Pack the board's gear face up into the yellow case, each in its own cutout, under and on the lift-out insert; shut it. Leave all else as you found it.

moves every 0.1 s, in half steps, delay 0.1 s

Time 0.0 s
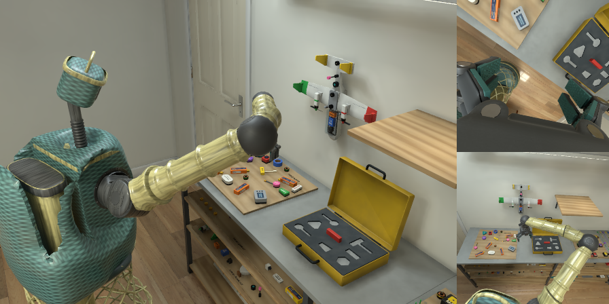C528 R530711643499600500576500435112e519632525

hold
R498494501
R498484501e500484500
R500468500e500468500
R498454499e500458500
R498446501e498454499
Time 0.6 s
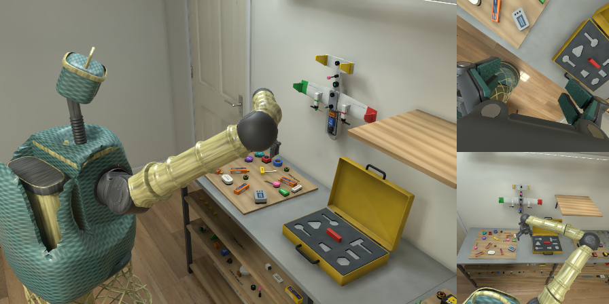C528 R530706643499600500576501435112e519629525

R498448501e498454499
R500456500e500456500
R500460500e500456500
R500458500e500456500
R498456501e500458500
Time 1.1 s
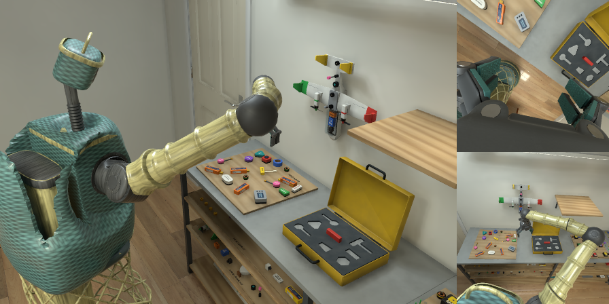C528 R530693643499600500576501435112e519617525

R498458501e500458500
R498462499e500460500
R500470500e504464501
R499484502e504478501
hold
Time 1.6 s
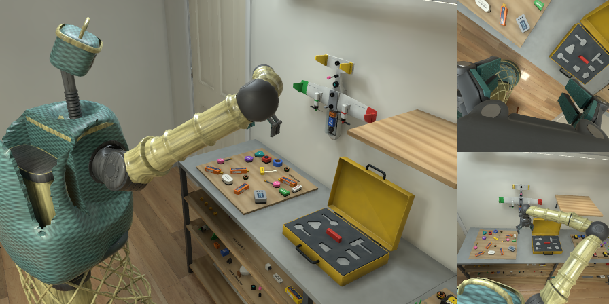C528 R530683643499600500576500435112e519606525

hold
R498496499
hold
hold
R499502502
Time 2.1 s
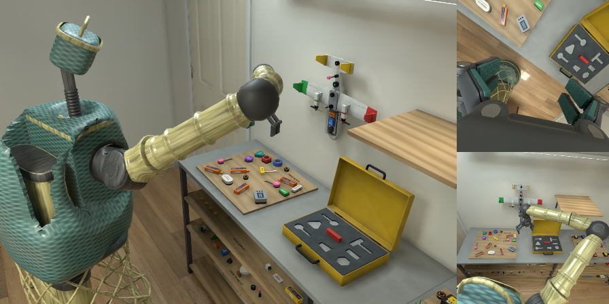C528 R530683643499600500576501435112e519605525

R501508504500504500500
R501516504500510500500e507506506
R502528507499514498500e512512510
R504542507499520498500e515518515
R506552510499524498500e516522517
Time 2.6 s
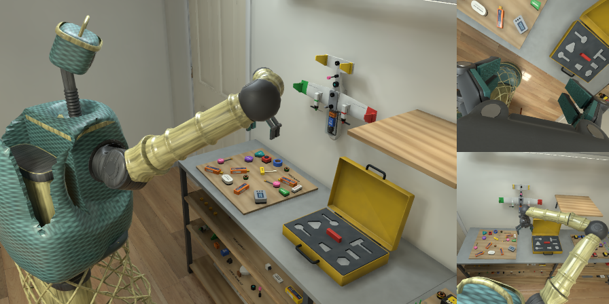C528 R531688644500600499570499429112e520606527

R506560510501528498500e518524518
R505570512501534498500e522528519
R504578509501538498500e525534522
R501584511501538498500e525538522
R500588508501540498500e525540524
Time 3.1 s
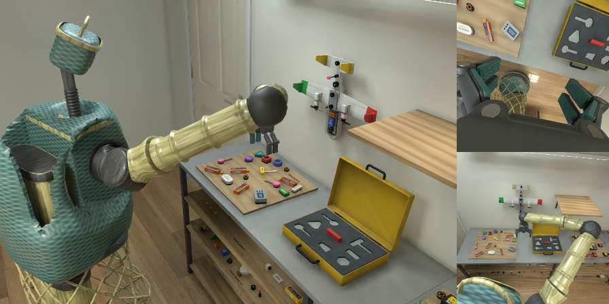C528 R532707647502600498545498411112e526613532

R498590508501542498500e525542522
R494590507502542499500e526544520
R489592503502542499500e524546519
R487590501502542499500e522546517
R486586498502540501500e521546514
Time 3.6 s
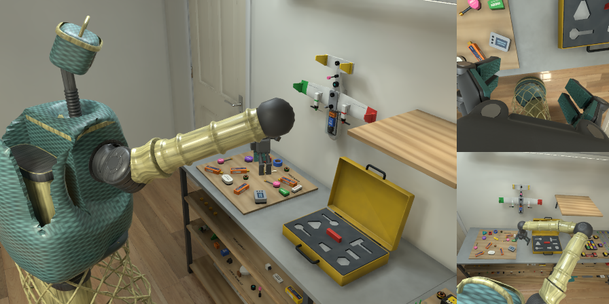C528 R531732649502600498507498400112e532624539

R484580498502538501500e518544516
R484574498504534501500e516542511
R484566498504530501500e513536506
R483556495502528501500e511530505
R485548496502524501500e509528507
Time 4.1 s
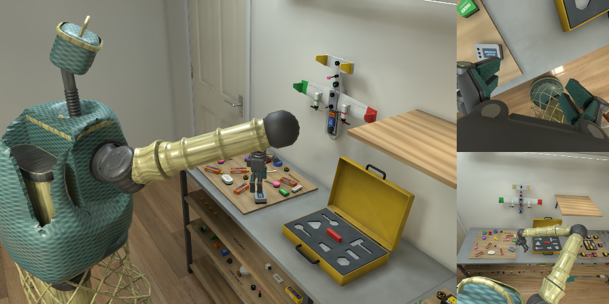C528 R527752648500600499474499403112e537636543

R487538496502518501500e507524504
R490528497502512501500e506518502
R494514498500508500500e504510501
R496506499
hold
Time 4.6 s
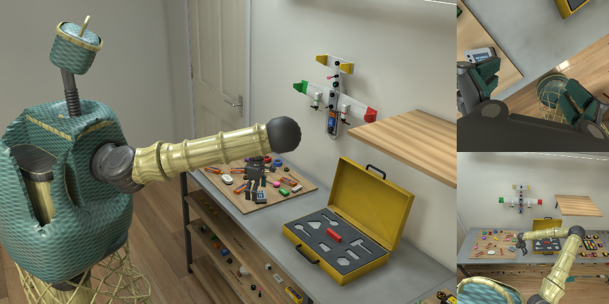C528 R525760647500600500462500408112e539641545

hold
hold
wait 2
B500500506
B500500520
R497500503 B500500538
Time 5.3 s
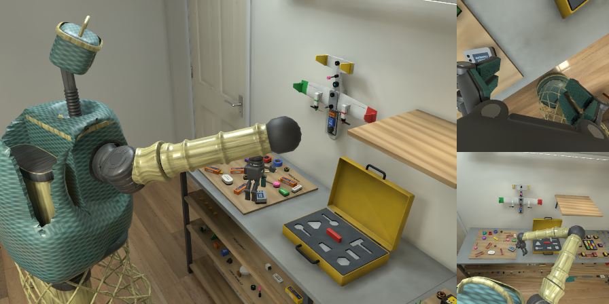C528 R525760648500600500462500407112e539641546

R496500507500500500500 B500500553
B500500561
B500500563
R498498499 B500500560
B500500551
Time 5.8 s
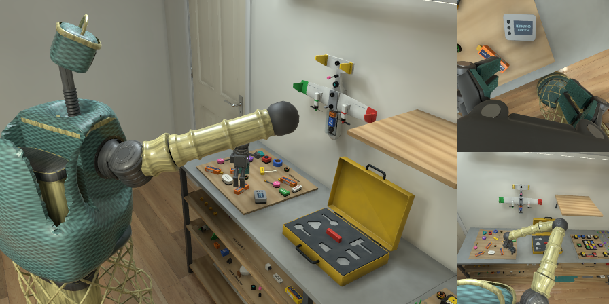C528 R508760679500600500481500402112e542641581

B500500537
R501498498 B500500519
R502498494 B503500505
B511500500
B520500499
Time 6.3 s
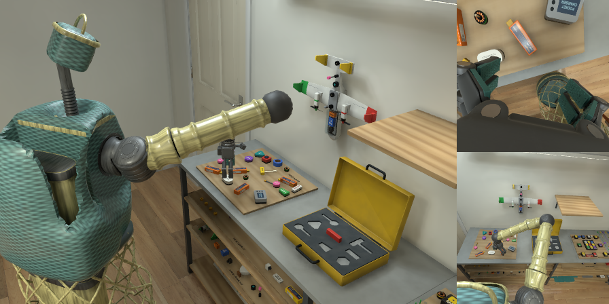C528 R495760695500600500492500400112e540641602

R502504507 B529500499
B538500499
B546500499
B552500498
B557500499
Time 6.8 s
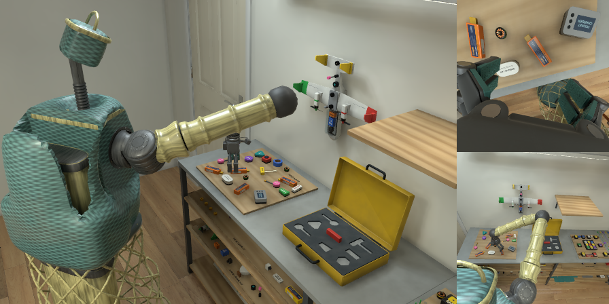C528 R502760710500600500492500400112e547641617

B561500499
B564500499
B566500499
B565500499
B563500499
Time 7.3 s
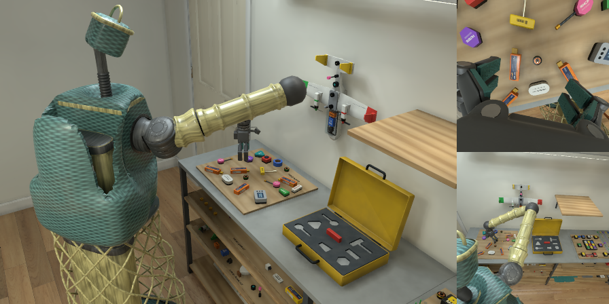C528 R516760740500600500491500400112e560641647

B559500499
B554500500
B548500500
B541500500
B533500499
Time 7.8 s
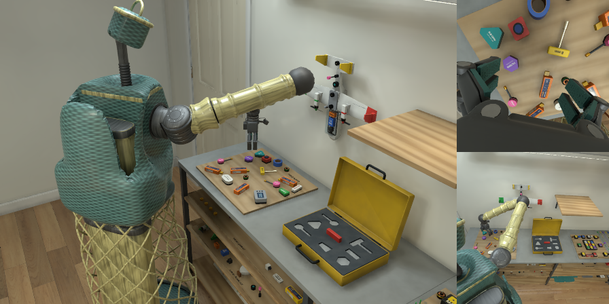C528 R528760768500600500491500400112e572641674

B524500499
B514500500
B505500499
B501500494
B500500485
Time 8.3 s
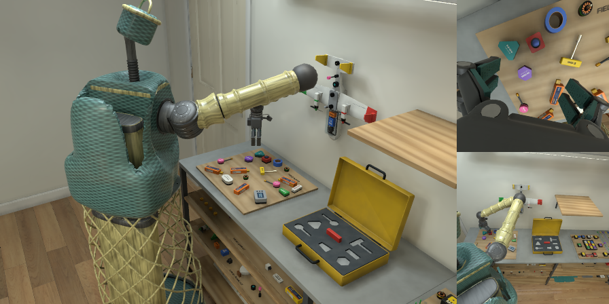C528 R533760778500600500491500400112e576641684

B500500474
R502500499 B499500464
B499500455
R499498496 B500500447
B500500440
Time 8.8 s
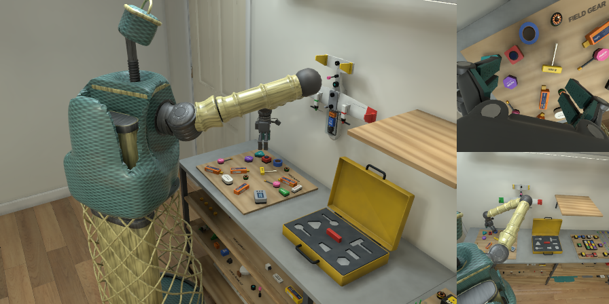C528 R544760763500600500480500402112e578641664

B500500434
R501500498 B500500428
B500500424
B500500421
B500500419
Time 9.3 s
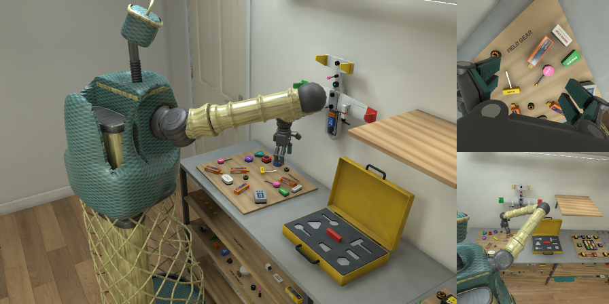C528 R565760722500600500456500410112e572642618

B500500419
B500500420
B500500422
B500500426
B500500430
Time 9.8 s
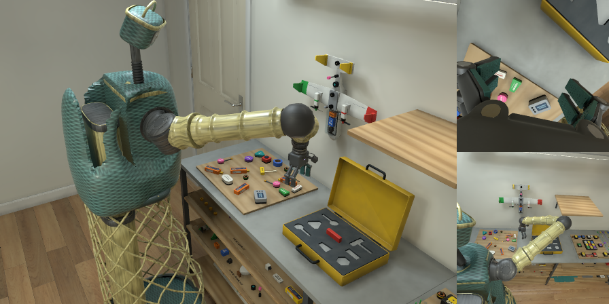C528 R575760669500600500431500427112e551642568

B500500436
B500500443
R499498504 B500500451
B500500460
B500500469
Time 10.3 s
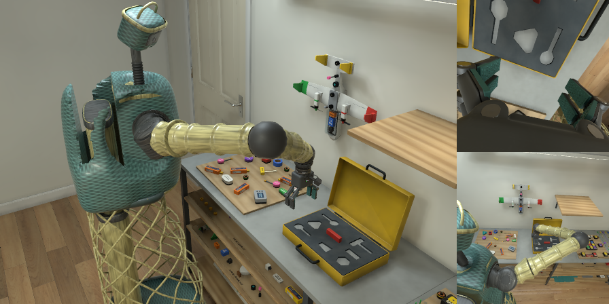C528 R571760628500600500417500445112e525642535

R501500504 B500500478
B500500488
R501500504
hold
hold
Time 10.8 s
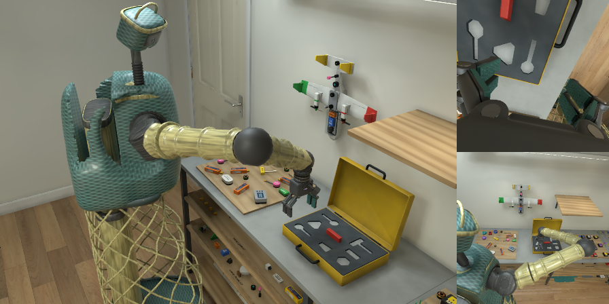C528 R569760616500600500413500451112e516641526

hold
hold
R502482501500500500460
R507464498500500500460
R517462492500500500460
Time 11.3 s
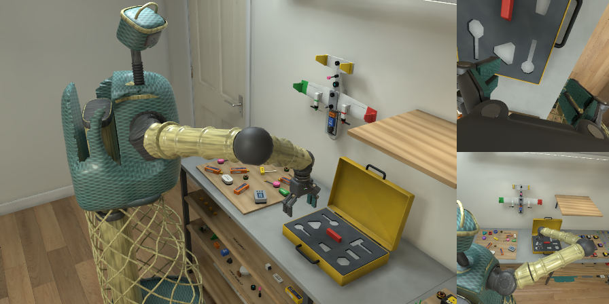C528 R569758616500600500413500451107e515640526

R531472486500500500460
R550480477500500500466e499504498
R565486469e502508499
R575494461500498500500e507508504
R578498460e514512510
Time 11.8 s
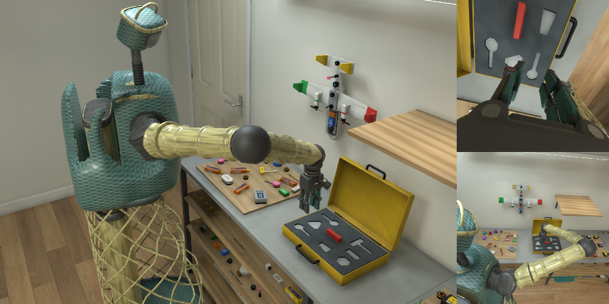C528 R580752611500600500413500451040e515640525

R572506464e515512513
R563514470e518512516
R553522475e520516516
R543528481499498498500e519518514
R531538486e519522514
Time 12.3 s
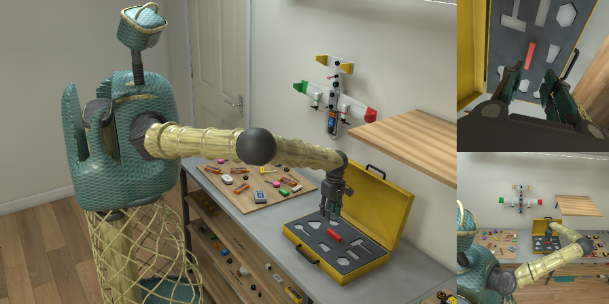C528 R598754601499600501413500450040e519643529

R522544490e517520513
R512544493e514520510
R505536497e510516507
R502518501
R499504502
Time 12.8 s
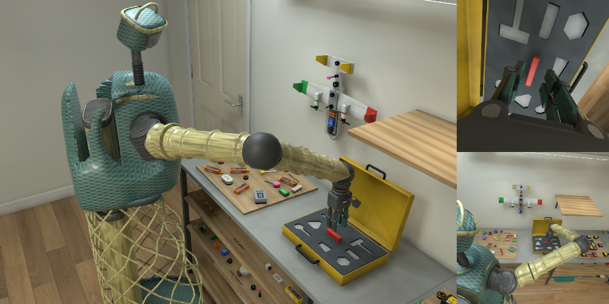C528 R604765599500600500414500449040e523648532

R498500501
hold
hold
hold
hold
R498496501
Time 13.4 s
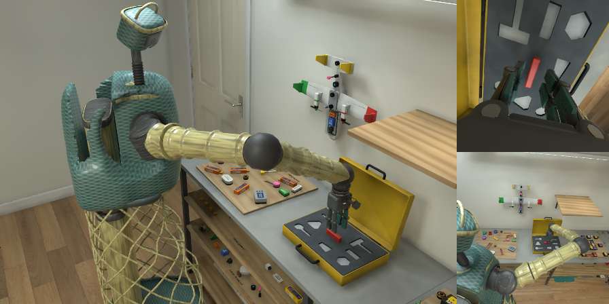C528 R604766599500600500414500449040e524649532

hold
hold
hold
R499508504
R496516507
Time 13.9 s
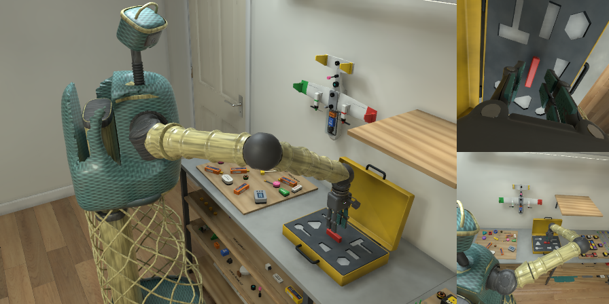C528 R604766599500600500414500449040e523648532

R495524509
R495530509500502500500
R496536505e510518507
R498538501e510520507
R498532501e509516507
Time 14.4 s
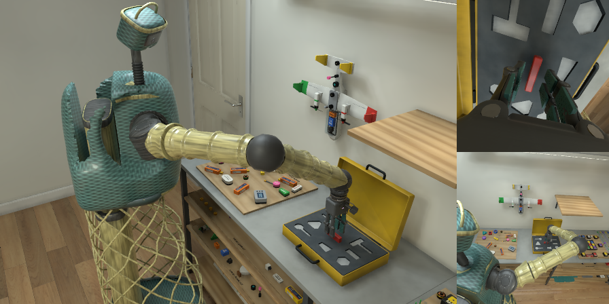C528 R603774600500600500413500450040e526651534

R499522502e507510506
R499510502e503506503
Re502506501
hold
hold
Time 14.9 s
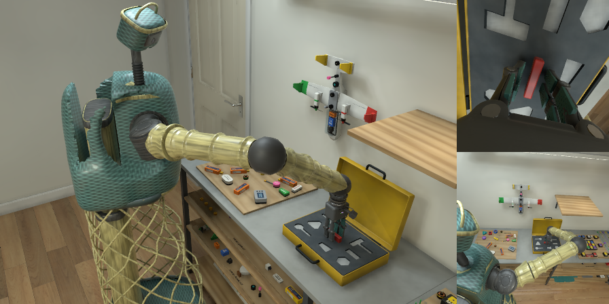C528 R603778600500600500413500450040e527654535

R499498502500500500460
hold
hold
hold
R500496500
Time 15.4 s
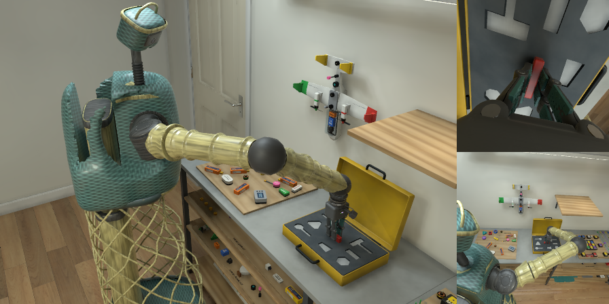C528 R603778600500600500413500450016e527654535

R500480500
R498460499
R491448495
R483448487
R472448473e463484461
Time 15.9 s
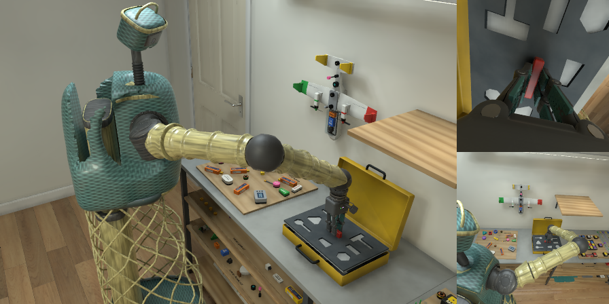C528 R602771599500600500413500450016e525650533

R461450460e451488447
R451448447e437488436
R443446438e425492429
R436446434e415502424
R434448431e411510425
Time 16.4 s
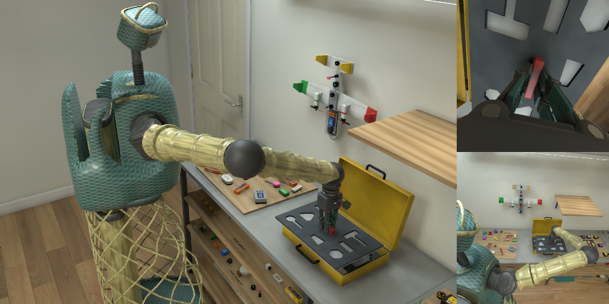C528 R590757586501600500413501450016e510647518

R440444433e408518428
R445436437e408524435
R454426443e418528446
R462414450e426530454
R471406454
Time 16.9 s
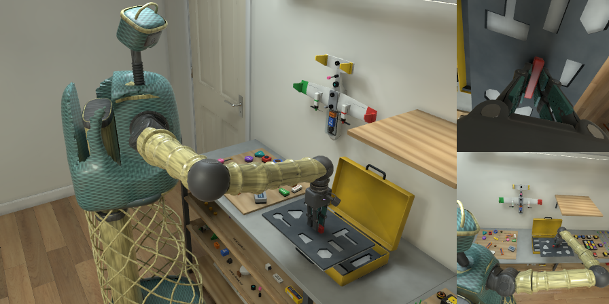C528 R575740569501600501414501450016e485652499

R479402457
R486400463
R490398468
R496394472
R499392475
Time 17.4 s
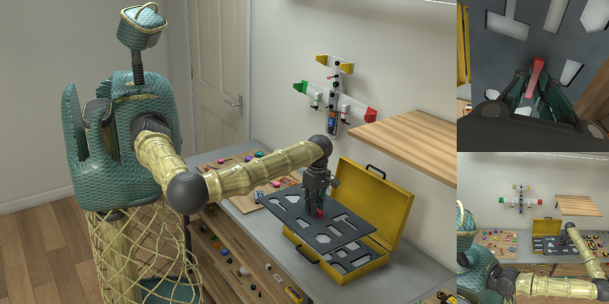C528 R571714558501600500414501450016e471658491

R502392478
R505392481
R509390484e511464512
R510390486e511464512
R508392486
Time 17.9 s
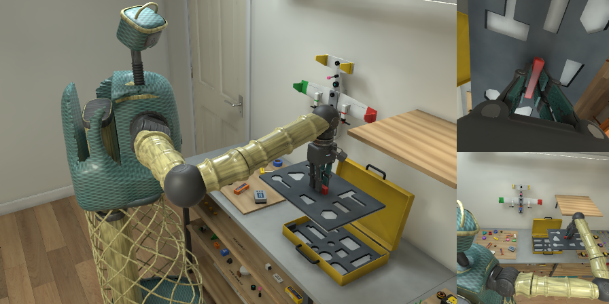C528 R572683551500600500414500450016e470650493

R509390484
R509390484
R508392486
R508402488
R505414489
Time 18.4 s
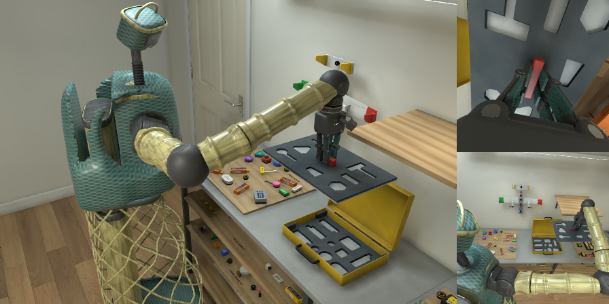C528 R575658547500600500414500450016e472640496

R505434491e508470515
R504456495
R501480498
R499492502
hold
